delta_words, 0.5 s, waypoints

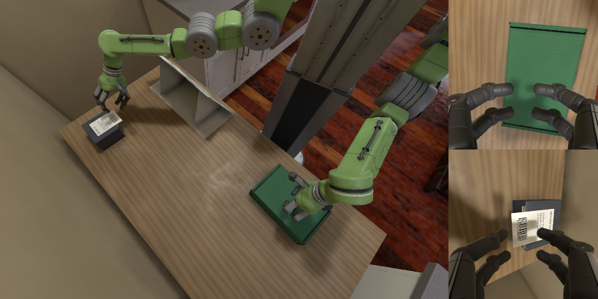R -446 692 504, -35 88 -33, -63 -48 -61, 40, tips 18 -29 147, 18 28 147, -18 28 146, -18 -27 146. L 241 671 113, -16 99 2, 67 9 74, 24, tips 19 20 131, 18 -20 130, -18 -20 131, -18 20 131. Base. Camera 1625, 2 91 41, 100 -2 0

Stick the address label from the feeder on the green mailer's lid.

R left 4 down 38 near 8 open 1t500500500i500500500m500500500r500500500 L right 4 down 2 tipaway 3 ccw 14 open 1t500500500i500500500m500501500r500500500 B500500500
